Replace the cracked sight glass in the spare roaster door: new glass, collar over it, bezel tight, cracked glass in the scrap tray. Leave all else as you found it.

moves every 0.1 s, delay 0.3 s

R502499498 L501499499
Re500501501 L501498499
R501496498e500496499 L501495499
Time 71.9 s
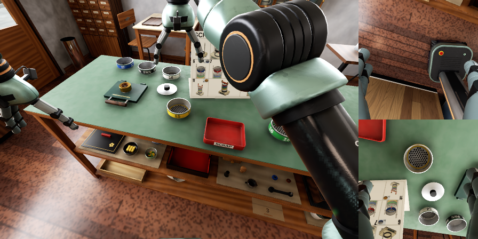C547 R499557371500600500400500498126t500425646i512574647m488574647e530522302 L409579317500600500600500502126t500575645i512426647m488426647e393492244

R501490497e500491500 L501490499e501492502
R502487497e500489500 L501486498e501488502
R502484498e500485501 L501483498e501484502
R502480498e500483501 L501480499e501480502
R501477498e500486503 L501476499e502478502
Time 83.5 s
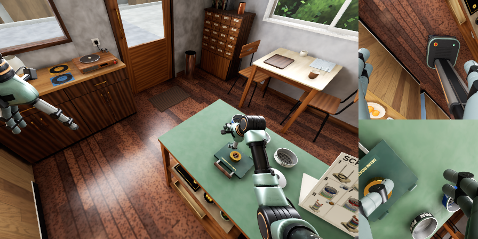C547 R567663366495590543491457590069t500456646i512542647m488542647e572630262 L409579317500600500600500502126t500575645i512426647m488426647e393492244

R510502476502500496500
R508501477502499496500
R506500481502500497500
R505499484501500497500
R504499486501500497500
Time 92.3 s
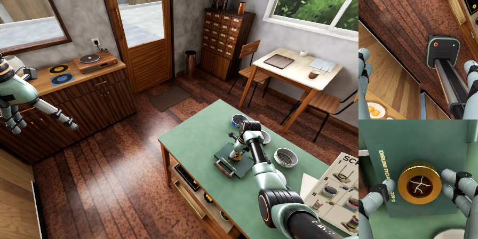C547 R578686356500600500590500544064t500459645i512540646m488540646e572622277 L409579317500600500600500502126t500575645i512426647m488426647e393492244

R500499499500556500500
R500499499501556500500
R500499499501555500500t500504500i500496500m500496500
R500499499500555500500t500510500i500495500m500495500
R500499499500551500500t500505500m500495500
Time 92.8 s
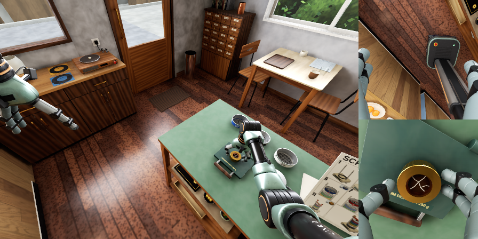C547 R578686356500600500584500445064t500459645i512540646m488540646e573622277 L409579317500600500600500502126t500575645i512426647m488426647e393492244

R501499499500532500500t500505500i500495500m500495500
Rt500499500i500495500m500495500
R501499499500498500500i500495500
R501499499500490500500t500512498i500492499m500492499
R501499499500472500500t500526493i500484497m500484497
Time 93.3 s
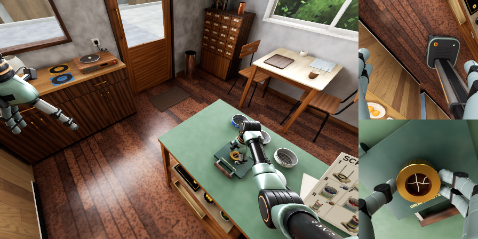C547 R578686356500600500519500402053t500464646i512534646m488533647e573622277 L409579317500600500600500502126t500575645i512426647m488426647e393492244

R501499500500455500500t500535487i500476493m500477493
R501498499500447500500t500533488
R501498499500446500500i500475493m500476493
R501498500501446500500t500531489
R501498500501445501500t500530490i500476494m500477494
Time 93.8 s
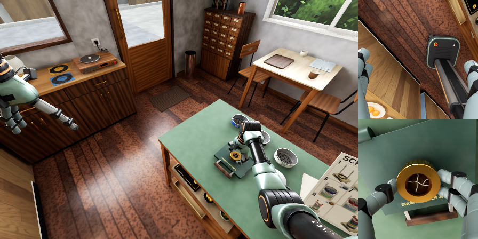C547 R578686356500600500564500423049t500467645i512533646m488532646e573622277 L409579317500600500600500502126t500575645i512426647m488426647e393492244

R501498500500445501500t500529491i500477494m500478494
R500498501500446500500
R500498501500445500500t500528491m500479494
R499498501500446501500
R499498501500445501500
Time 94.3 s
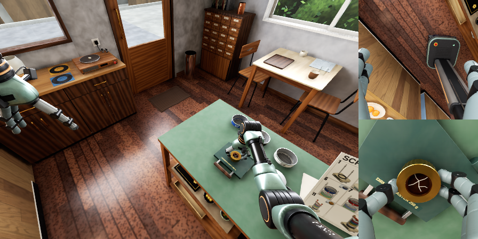C547 R578686356500600500599500515049t500467645i512533646m488532646e572622277 L409579317500600500600500502126t500575645i512426647m488426647e393492244

R498498500501446501500
R498498500500447501500
R497498500500445500500
R497498500500444500500
R497498499500445501500
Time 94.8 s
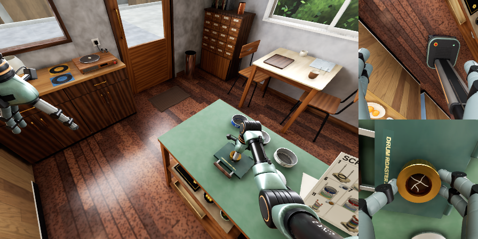C547 R578686356501600500539499592049t500467645i512533646m488532646e573622277 L408579317500600500600500502126t500575645i512426647m488426647e393492244

R497498499499446501500
R497498498499446500500
R496498498500446500500
R497498498500446500500
R497498497499446500500
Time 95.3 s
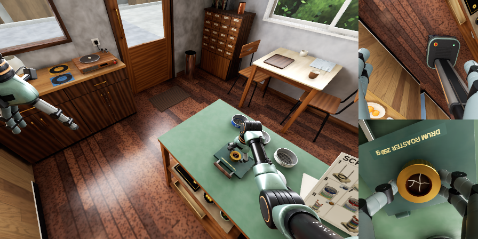C547 R578686357501600500433500574049t500467645i512533646m488532646e573622277 L408579317500600500600500502126t500575645i512426647m488426647e393492243

R497498497499445500500
R498498497499445500500
R498498496500445500500
R499498496500446500500
R499498496500446499500t500522494i500483496m500484496
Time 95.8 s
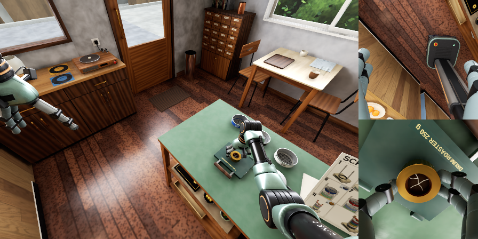C547 R578686357500600500402500481049t500466645i512533646m488532646e573622276 L409579316500600500600500502126t500575645i512426647m488426647e393492243

R499498496500446499500t500508499i500494499m500494499
R500498497500450500500t500499500i500501500m500501500
R501499497500469500500t500498500i500502500m500502500
R501499498500489499500t500498499i500504500m500504500
Rt500497500i500505500m500504500
